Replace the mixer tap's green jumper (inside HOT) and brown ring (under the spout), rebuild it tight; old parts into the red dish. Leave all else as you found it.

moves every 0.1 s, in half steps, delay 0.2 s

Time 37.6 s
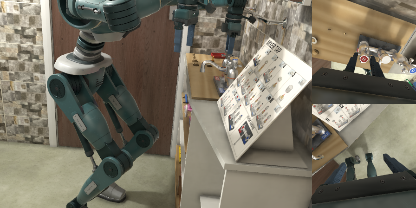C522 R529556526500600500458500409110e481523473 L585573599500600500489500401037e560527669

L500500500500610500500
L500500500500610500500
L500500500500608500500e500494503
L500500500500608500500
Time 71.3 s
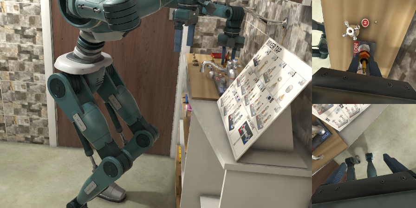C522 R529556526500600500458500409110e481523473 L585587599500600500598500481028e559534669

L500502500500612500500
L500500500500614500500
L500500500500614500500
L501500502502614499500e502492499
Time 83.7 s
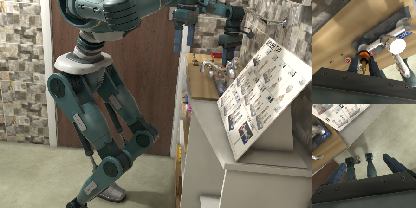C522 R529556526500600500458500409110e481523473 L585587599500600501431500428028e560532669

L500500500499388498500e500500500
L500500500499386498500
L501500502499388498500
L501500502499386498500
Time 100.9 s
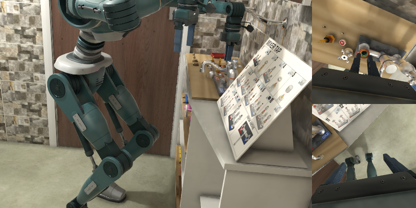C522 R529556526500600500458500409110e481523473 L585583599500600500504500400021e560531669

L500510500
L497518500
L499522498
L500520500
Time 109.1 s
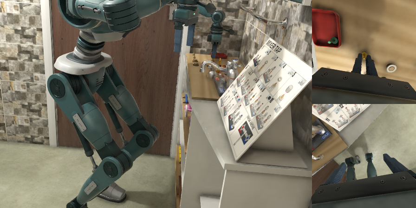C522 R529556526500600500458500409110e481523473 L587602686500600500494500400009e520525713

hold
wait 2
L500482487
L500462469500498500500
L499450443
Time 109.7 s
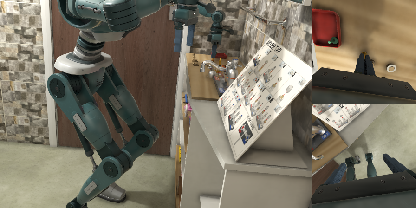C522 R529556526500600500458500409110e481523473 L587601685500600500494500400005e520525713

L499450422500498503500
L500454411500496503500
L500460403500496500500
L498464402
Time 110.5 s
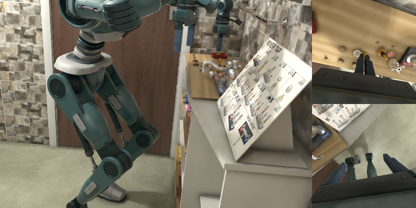C522 R529556526500600500458500409110e481523473 L586583652500600500498500400005e531528706

L499476399500498500500
L499478399500496500500
L500480398
L500484398497498500500
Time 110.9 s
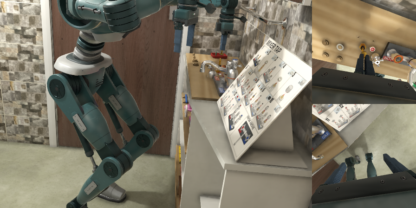C522 R529556526500600500458500409110e481523473 L586578630500600500500500400005e544530695

L499490399497498500500
L498500405500496500500
L498510418
L500524448
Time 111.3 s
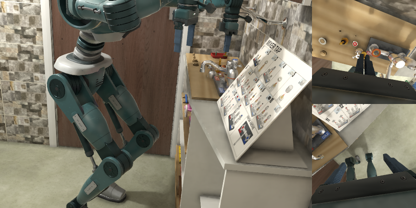C522 R529556526500600500458500409110e481523473 L585575606500600500503500400005e557532675

L501532476499498498500
L501522492
L499508498
hold
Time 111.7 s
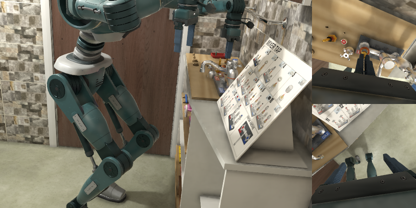C522 R529556526500600500458500409110e481523473 L585580599500600500504500400005e559534669

hold
hold
L503504500
L503508500
L503510500
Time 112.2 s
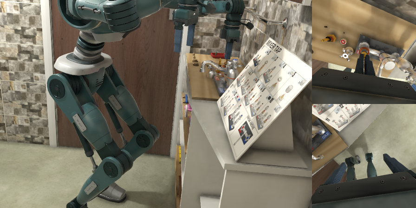C522 R529556526500600500458500409110e481523473 L585580599500600500504500400005e559535669

L500510500
L500510500
L500510500
L500510500
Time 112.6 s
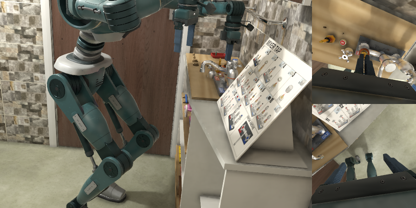C522 R529556526500600500458500409110e481523473 L586582599500600500504500400005e559535669

L500512500
L500512500
L500510500
L500510500e500496500
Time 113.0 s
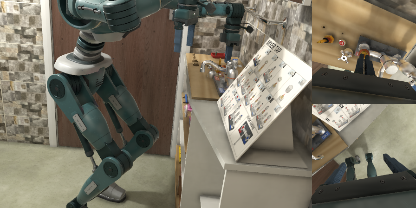C522 R529556526500600500458500409110e481523473 L585584599500600500504500400005e559536669

L500510500
L501510502
L500510500
L500508500
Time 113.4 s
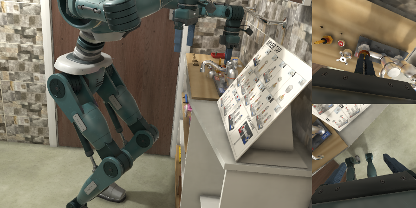C522 R529556526500600500458500409110e481523473 L586586599500600500504500400005e559536670

hold
L500500500
hold
hold
hold
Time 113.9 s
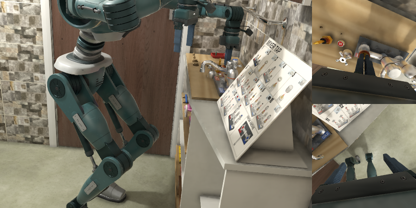C522 R529556526500600500458500409110e481523473 L585587599500600500504500400005e559537670

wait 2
L500502500500500500515
hold
L500500500
hold
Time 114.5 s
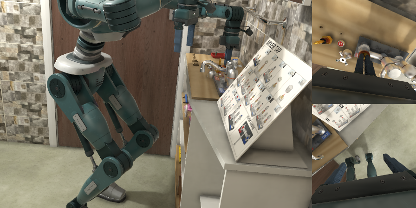C522 R529556526500600500458500409110e481523473 L585587599500600500504500400010e559537670

hold
hold
L500484516501492502520
L502470533501480502500
L500470550500470500500
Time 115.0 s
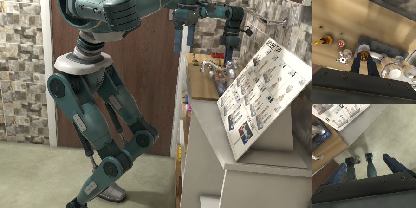C522 R529556526500600500458500409110e481523473 L585587599500600500505500400020e559536670

L499480564500466500500
L498488572500464500500
L498494572500464500500
L500498571500464500500
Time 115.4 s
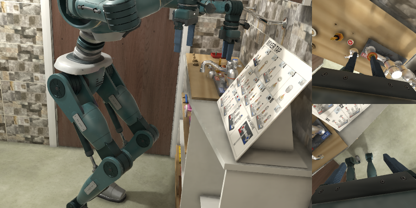C522 R529556526500600500458500409110e481523473 L586582609500600500523500403040e556534678

L500502571500464500500
L500508571500462500500
L499514567500464500500
L499522545501472502500
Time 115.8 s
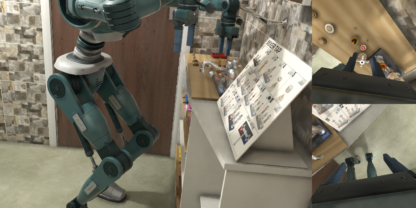C522 R529556526500600500458500409110e481523473 L586581624500600500549500413040e548533690

L501528523501480502500
L501520507500490500500
hold
hold
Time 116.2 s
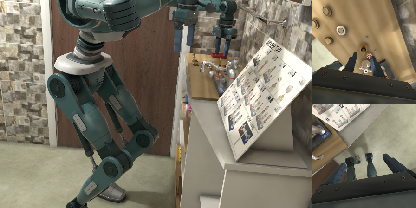C522 R529556526500600500458500409110e481523473 L586585634500600500566500425040e543533696

hold
L500520500
L499542498
L499562498
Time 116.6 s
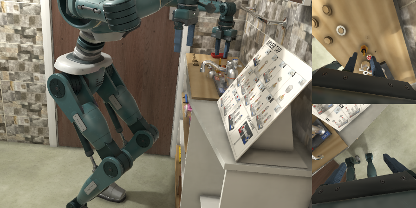C522 R529556526500600500458500409110e481523473 L586586634500600500567500426040e543533696

L500570500e502512496
L500562500
L500544500
L500524500
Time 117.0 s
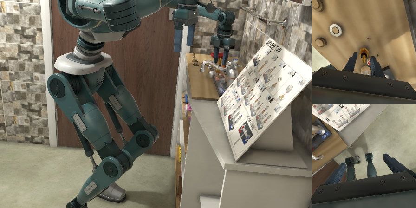C522 R529556526500600500458500409110e481523473 L585598634500600500567500426040e543536696

hold
hold
L500498500500500500477
hold
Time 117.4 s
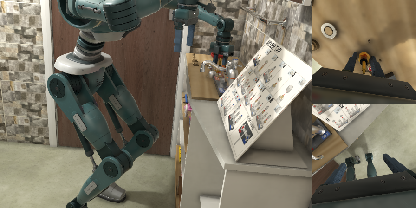C522 R529556526500600500458500409110e481523473 L585604634500600500567500426040e543537695

hold
L500500500
hold
hold
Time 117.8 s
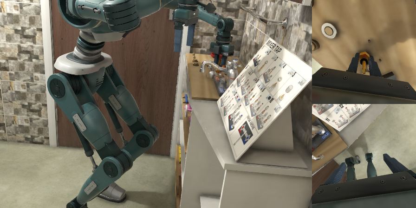C522 R529556526500600500458500409110e481523473 L585604634500600500567500426028e543537695

L499478493500494500500
L500456482500488500500
L500438460500482500500
L501430442500480500500
L500432426500480500500
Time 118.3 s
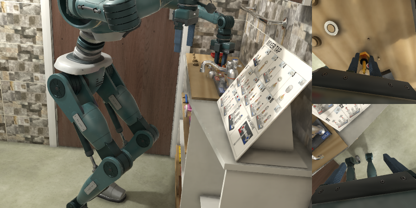C522 R529556526500600500458500409110e481523473 L585600632500600500570500429028e544536695

L500438419500478500500
L500446416500478500500e544488437
L501452415500480500500
L501462421500480500500
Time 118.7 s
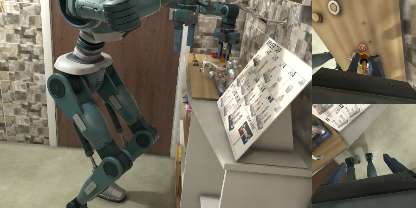C522 R529556526500600500458500409110e481523473 L585585618500600500581500441028e551536685

L500476432498480501500
L501498457499484498500
L500516479499490498500
L500516494
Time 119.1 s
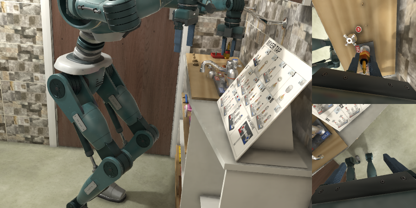C522 R529556526500600500458500409110e481523473 L585577601500600500589501454028e559534671

L500506500500498500500
hold
hold
L500500500
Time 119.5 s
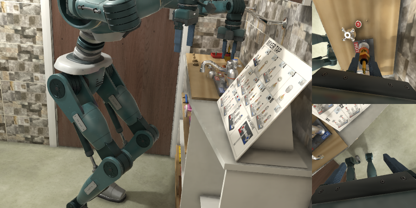C522 R529556526500600500458500409110e481523473 L585580599500600500591500458028e559535669

L500504500
L500508500
L500510500
L500508500
L500508500
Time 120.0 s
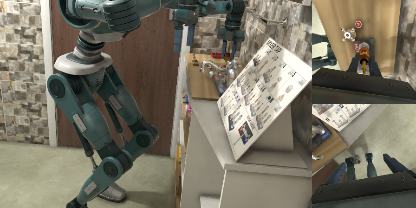C522 R529556526500600500458500409110e481523473 L585581599500600500591500458028e559535669

L500510500
L500510500
L500510500
L500510500
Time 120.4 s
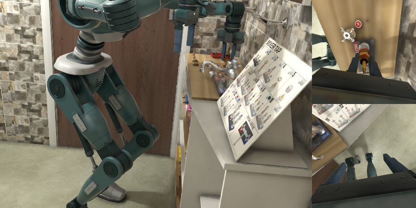C522 R529556526500600500458500409110e481523473 L585583599500600500591500458028e559536669

L500510500
L500510500
L500508500
hold
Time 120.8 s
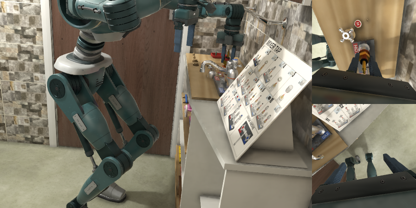C522 R529556526500600500458500409110e481523473 L585585599500600500591500458028e559537669

L500502500
hold
hold
L500502500500542500500
L500502500500586500500
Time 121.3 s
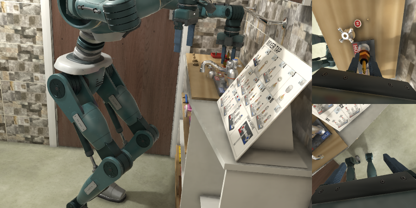C522 R529556526500600500458500409110e481523473 L585586598500600500591500458028e559537669

L501502502500604500500e500492503
L501502502500606500500
L501502502500606500500
L500502500500606500500
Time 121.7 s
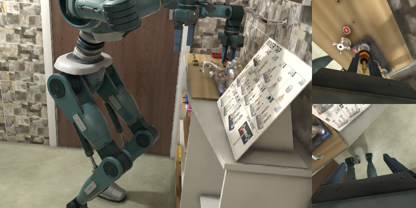C522 R529556526500600500458500409110e481523473 L585586599500600500552500414028e559537669

L500502500502606499500e501490502
L500502500502606499500
L500502500502606499500
L500502500502606499500
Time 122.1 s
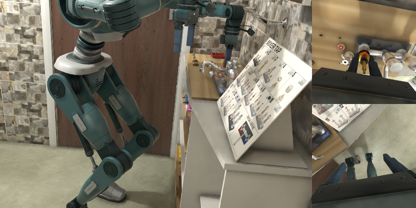C522 R529556526500600500458500409110e481523473 L585586599500600500476500403028e559536669

L500502500502606499500
L500502500502606499500
L500502500502606499500e500492503
L500502500500606497500
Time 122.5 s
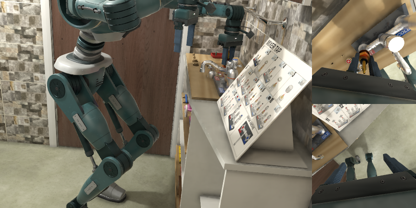C522 R529556526500600500458500409110e481523473 L585586599499600500415499448028e559535669

L500502500500606497500
L500502500500606497500
L500500500499606498500
L500500500499606498500e500492503
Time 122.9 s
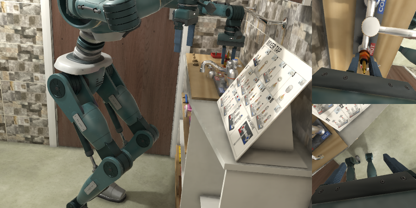C522 R529556526500600500458500409110e481523473 L585586599499600500403499523028e559534669

L500500500499606498500
L500500500499600498500
L500500500499562498500
hold
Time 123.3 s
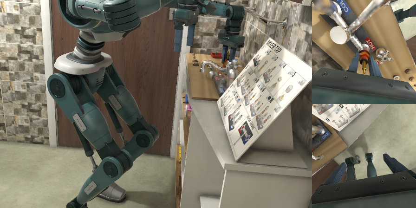C522 R529556526500600500458500409110e481523473 L585586599499600500447499585028e560533669

L500500500499504498500
hold
hold
L500500500499452498515
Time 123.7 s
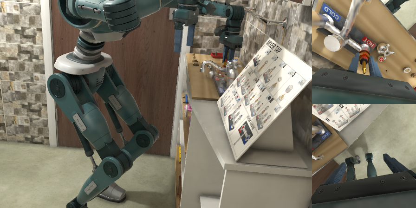C522 R529556526500600500458500409110e481523473 L585586599499600500464500593028e560533669

L500500500499406498513
L500500500499388498500e498502504
L500500500500386500500
L500500500500386500500
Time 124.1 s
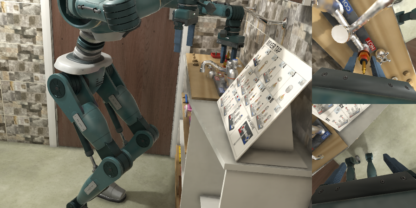C522 R529556526500600500458500409110e481523473 L585586599500600500428500569041e559534669

L500500500500386500500e500500500
L500500500498386501500
L500500500498386501500
L500502500500386500500
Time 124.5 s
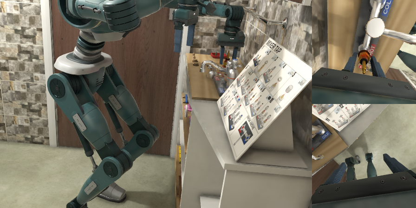C522 R529556526500600500458500409110e481523473 L585586599500600500400500493041e559534670

L500500500500388500500e500500500
L500500500500388500500
L500500500500386500500
L500500500498386501500
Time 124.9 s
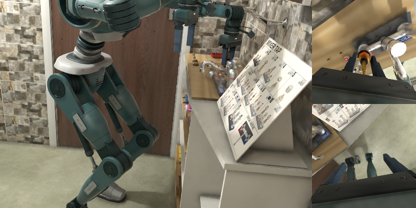C522 R529556526500600500458500409110e481523473 L585586599500600500447500415041e559535670

L500500500498386501500
L500500500500386500500e500500500
L500500500500386500500
L500498500500388500500
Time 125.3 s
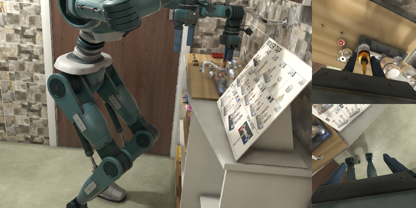C522 R529556526500600500458500409110e481523473 L585586599500600500518500402041e559537669

L500500500500386500500
L500500500500386500500e500502500
L500502500500394500476
L500500500500434500500
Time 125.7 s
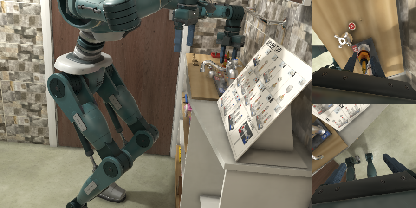C522 R529556526500600500458500409110e481523473 L585586599500600500590500457041e559537669

L499500498500486500500
L499500498500546500500
L500500500500590500500
L500500500500610500500
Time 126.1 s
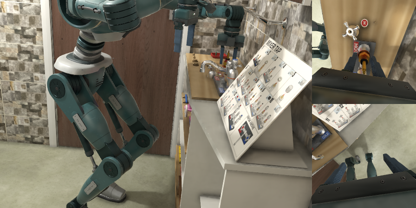C522 R529556526500600500458500409110e481523473 L585586599500600500598500478041e559538669

L500500500500612500500e501488502
L500500500500612500500
L500500500500614500500
L500500500500614500500
